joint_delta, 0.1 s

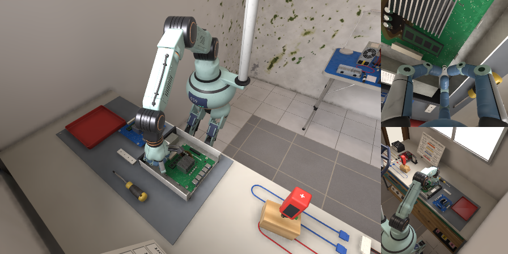R joints -19 45 70 -3 55 21, 577 201 41, 3 1 -100, 100 -1 3, 12, tips 0 -14 133, 13 7 133, -12 7 133. Torso joints 261. Base. Camera 823 570 703, -54 -44 -72, -61 79 -3

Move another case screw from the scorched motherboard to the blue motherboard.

R504513497500490497501t500500500i500500500m500500500 B500500500
